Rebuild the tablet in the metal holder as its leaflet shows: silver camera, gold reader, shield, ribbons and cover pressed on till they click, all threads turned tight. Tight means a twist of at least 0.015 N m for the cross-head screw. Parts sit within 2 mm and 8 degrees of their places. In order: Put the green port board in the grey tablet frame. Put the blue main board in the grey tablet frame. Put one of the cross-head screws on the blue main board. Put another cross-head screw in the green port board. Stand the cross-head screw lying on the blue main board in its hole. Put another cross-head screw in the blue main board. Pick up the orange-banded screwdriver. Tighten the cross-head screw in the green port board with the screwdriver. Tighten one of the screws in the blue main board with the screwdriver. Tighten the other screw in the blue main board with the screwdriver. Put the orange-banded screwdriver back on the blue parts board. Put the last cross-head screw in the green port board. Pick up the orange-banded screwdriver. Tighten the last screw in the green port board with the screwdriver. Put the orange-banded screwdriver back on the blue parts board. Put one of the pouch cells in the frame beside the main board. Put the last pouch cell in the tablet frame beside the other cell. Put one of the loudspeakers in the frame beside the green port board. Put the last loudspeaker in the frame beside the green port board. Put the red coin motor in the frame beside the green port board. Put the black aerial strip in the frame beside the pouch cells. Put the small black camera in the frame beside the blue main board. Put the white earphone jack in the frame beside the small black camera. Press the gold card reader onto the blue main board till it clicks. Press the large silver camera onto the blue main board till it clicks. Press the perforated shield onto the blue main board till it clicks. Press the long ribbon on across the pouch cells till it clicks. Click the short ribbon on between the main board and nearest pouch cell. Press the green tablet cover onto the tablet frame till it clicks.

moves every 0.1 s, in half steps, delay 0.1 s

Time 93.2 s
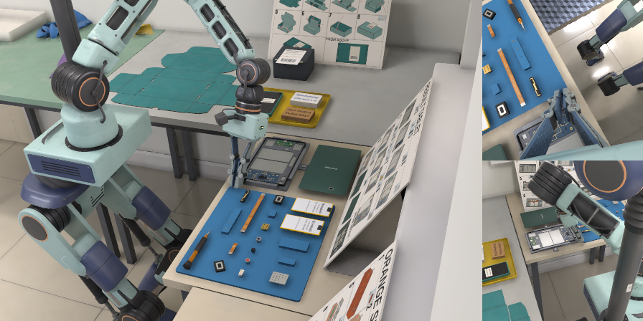C534 R484707531478593471419499558005e447589597

hold
hold
hold
hold
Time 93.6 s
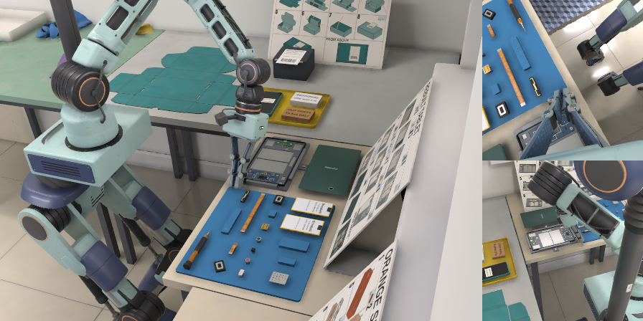C534 R484707531478593471419499558005e447589597

hold
hold
hold
hold
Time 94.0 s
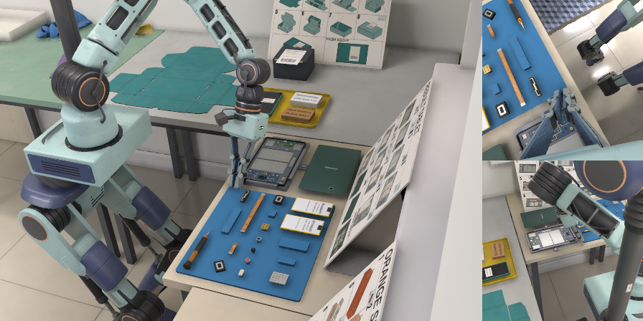C534 R484707531478593471419499558005e447589597

hold
hold
hold
hold
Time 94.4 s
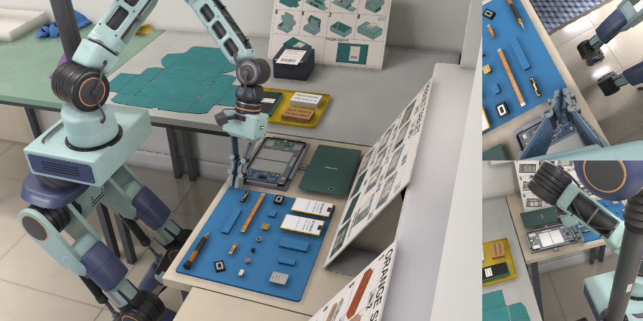C534 R484707531478593471419499558005e447589597

hold
hold
hold
hold
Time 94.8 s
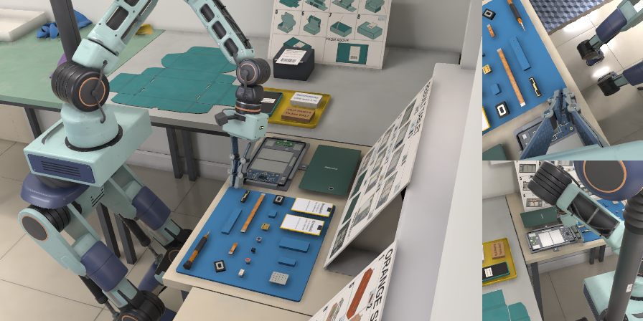C534 R484707531478593471419499558005e447589597

hold
R500504500
R500502500
hold
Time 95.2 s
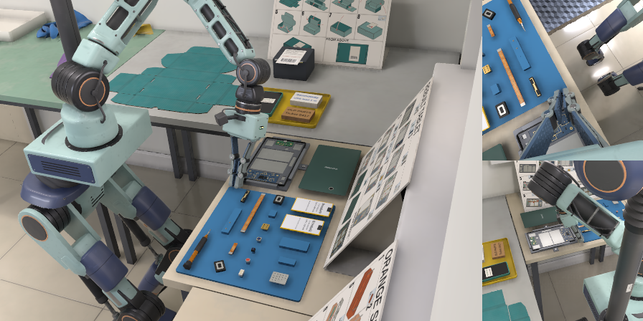C534 R484707531478593471419499558005e447589597

R500500500
R500498500
R500496500
R500494500
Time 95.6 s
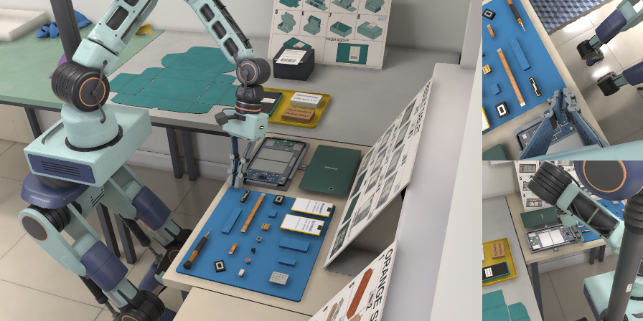C534 R483707531478593471419499558005e446588597

R500492500
hold
hold
hold
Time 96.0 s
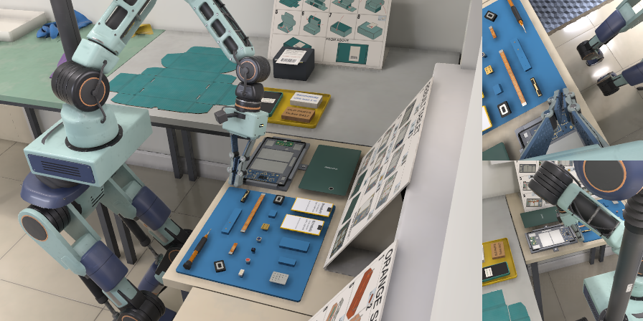C534 R483706531478593471419499558005e446588597

hold
R500502500
R500506500
R500510500
R500510500
hold
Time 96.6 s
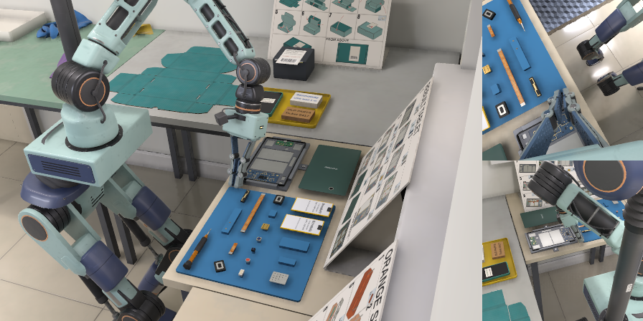C534 R484707531478593471419499558005e447589597

hold
hold
hold
hold
hold
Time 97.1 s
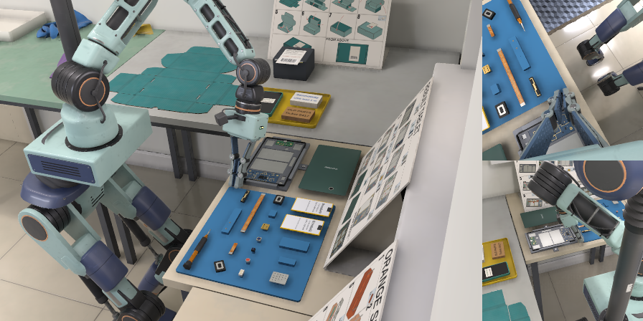C534 R484707531478593471419499558005e447589597

hold
R500504500
R500506500
R500508500
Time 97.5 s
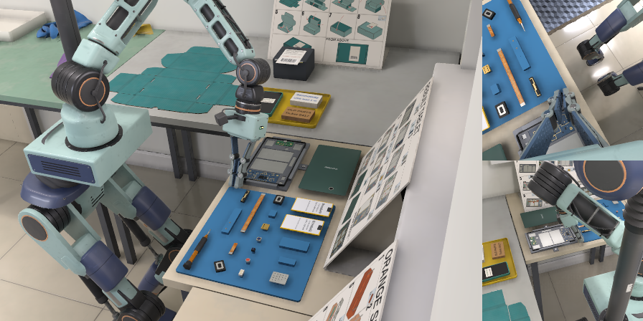C534 R484707531478593471419499558005e447589597

R500510500
hold
hold
hold
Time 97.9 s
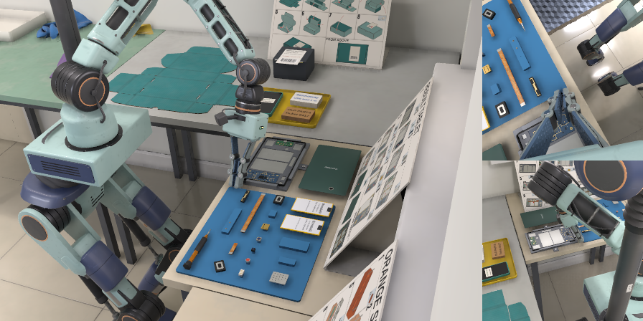C534 R484707531478593471418499558005e447589597

hold
hold
hold
hold
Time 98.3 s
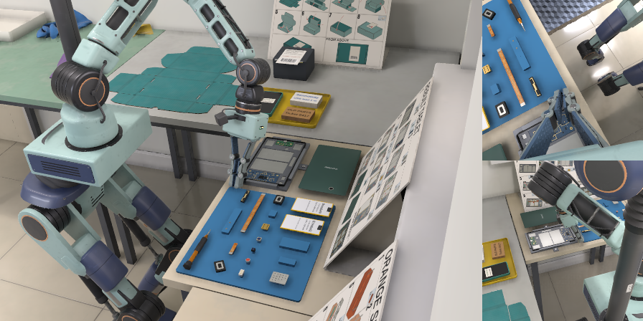C534 R484707531478593471419499558005e447589597

hold
hold
hold
hold
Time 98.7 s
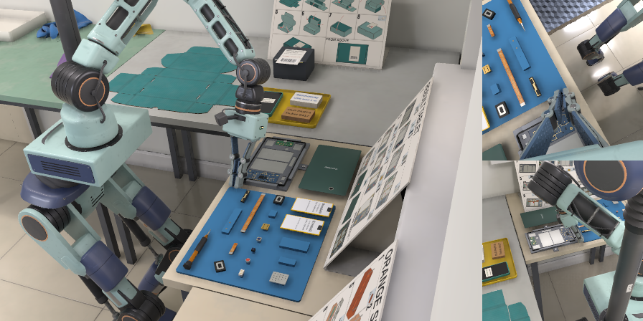C534 R484707531478593471419499558005e447589597

hold
hold
hold
hold
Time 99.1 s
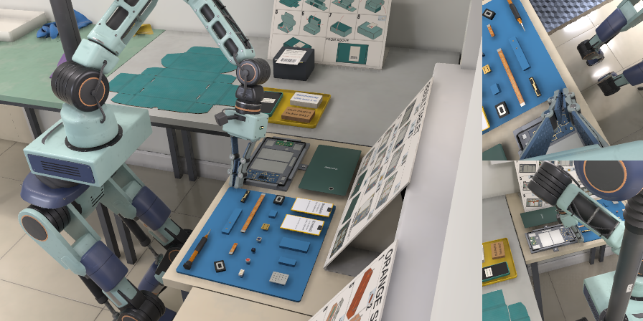C534 R484707531478593471419499558005e447589597

R500508500
R500506500
R500504500
R500502500
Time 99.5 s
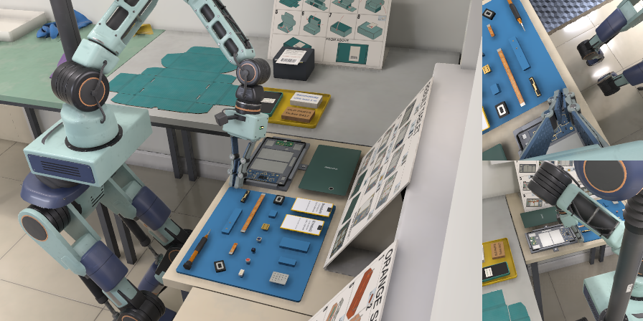C534 R484707531478593471419499558005e447589597

hold
hold
hold
hold
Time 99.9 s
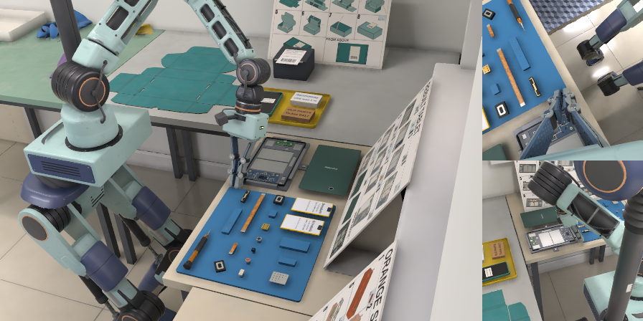C534 R484707531478593471419499558005e447589597

hold
hold
hold
hold
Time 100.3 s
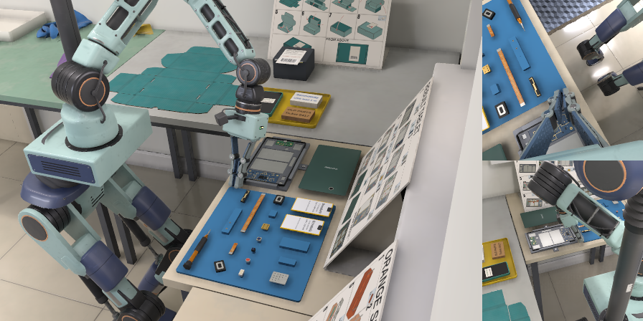C534 R484707531478593471419499558005e447589597

hold
hold
hold
hold
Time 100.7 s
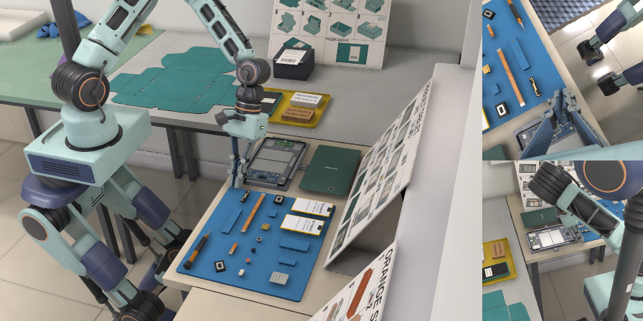C534 R484707531478593471419499558005e447589597

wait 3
R500500500
hold
R500498500
R500494500
R500492500
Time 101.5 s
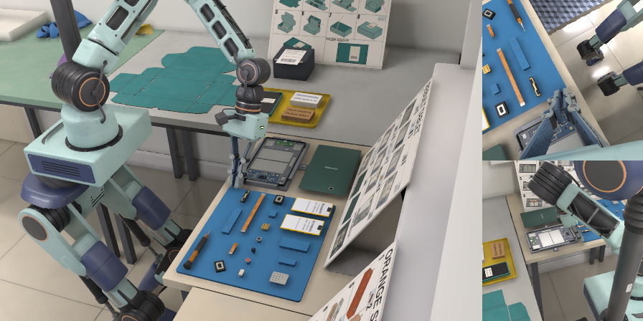C534 R484707531478593471419499558005e446588597

R500494500
hold
hold
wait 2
R500502500498500499500
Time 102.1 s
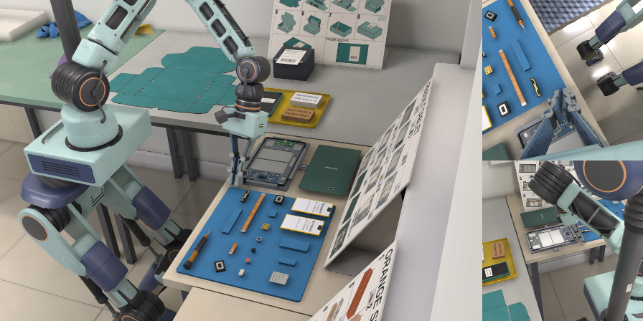C534 R483706531478593471419499558005e446588597

R500504500
R500508500
R500508500
R500506500
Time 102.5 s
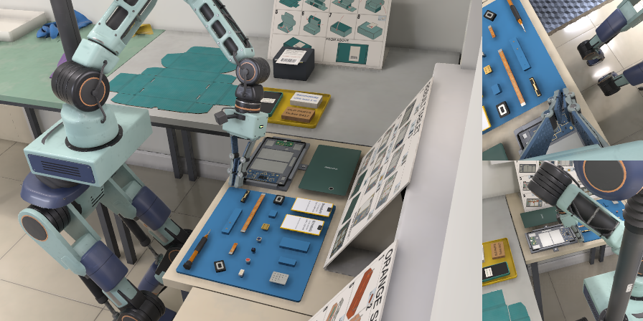C534 R484707531479593471419500558005e446589598

R500504500
R500506500
R500508500
R500510500
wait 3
R500506500
hold
R500504500
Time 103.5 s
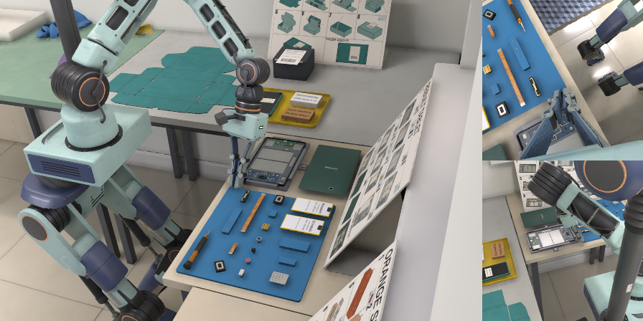C534 R484707531479593471419500558005e446589598

R500502500
R500500500
hold
R500496500
R500494500
R500492500
hold
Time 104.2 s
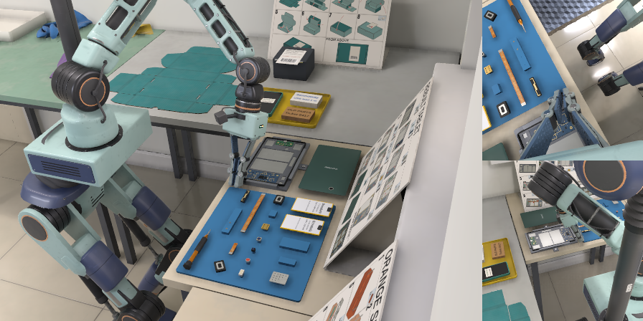C534 R484706531479593471419500558005e446588598

hold
hold
R500500500500500500505
hold
hold
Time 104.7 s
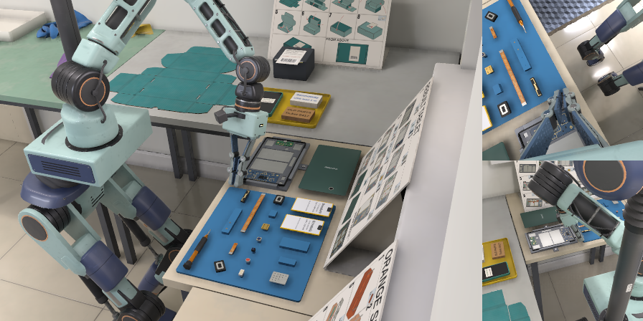C534 R484706531479593471419500558010e446588598

hold
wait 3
R500500500500500500503
R500500500500500500503
R500500500500500500495
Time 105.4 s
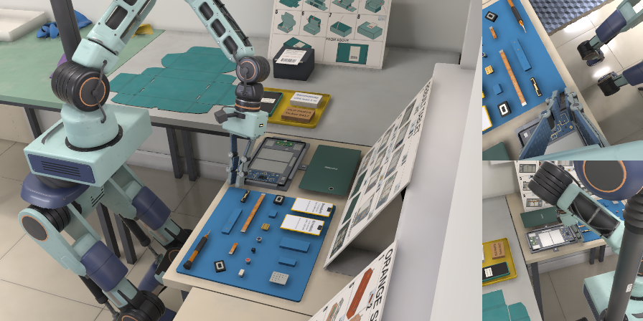C534 R484706531479593471419500558013e446588598

hold
hold
hold
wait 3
R500500500500500500506
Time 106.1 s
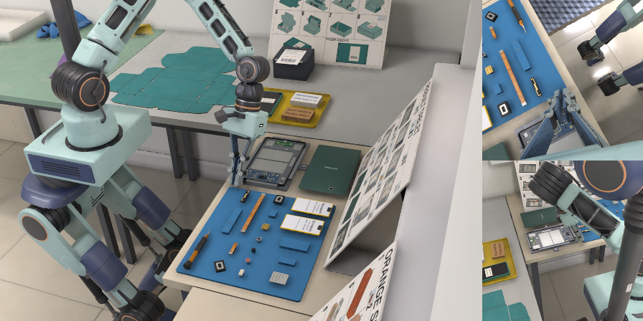C534 R484706531479593471419500558004e446588598

hold
hold
hold
R500500500500500500497
hold
